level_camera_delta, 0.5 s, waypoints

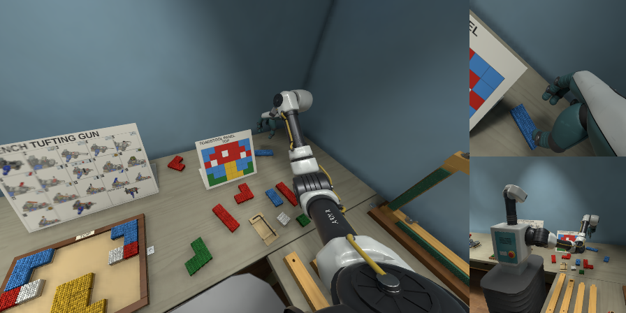R 166 427 619, -1 100 -1, -57 0 82, 49, tips 15 15 124, 23 79 125, 6 79 125, -10 40 66, -22 39 60. Base. Head -26 38. Camera 600, 3 69 72, 100 -5 0

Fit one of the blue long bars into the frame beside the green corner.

R551612540500558499501t500500500i500500500m500500500r500500499l500500500 B500500500
